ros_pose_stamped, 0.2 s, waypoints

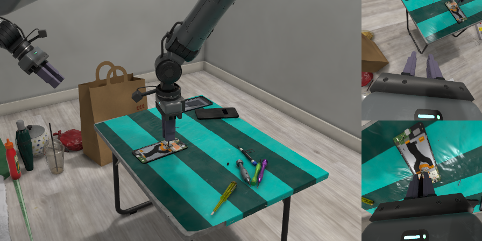R 160 -408 50, 0 0 -100, 90 44 0, 13. L 318 -18 138, 3 -69 -72, -100 -4 0, 29. Base. Camera -843 -553 637, 88 10 -47, 11 -99 0
right_pose: {position: {x: 0.1596, y: -0.4084, z: 0.0503}, orientation: {x: -0.528, y: -0.849, z: -0.001, w: 0.001}}
right_gripper: {position: 0.0135}
left_pose: {position: {x: 0.3184, y: -0.0178, z: 0.1376}, orientation: {x: 0.667, y: -0.644, z: 0.269, w: 0.260}}
left_gripper: {position: 0.0290}
base: {forward: 0.0000, left: 0.0000, turn_left: 0.000}

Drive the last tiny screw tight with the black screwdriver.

right_pose: {position: {x: 0.1604, y: -0.4095, z: 0.0519}, orientation: {x: -0.527, y: -0.850, z: -0.001, w: 0.001}}
right_gripper: {position: 0.0005}
left_pose: {position: {x: 0.3189, y: -0.0190, z: 0.1371}, orientation: {x: 0.667, y: -0.644, z: 0.270, w: 0.260}}
base: {forward: -0.0001, left: -0.0001, turn_left: 0.000}
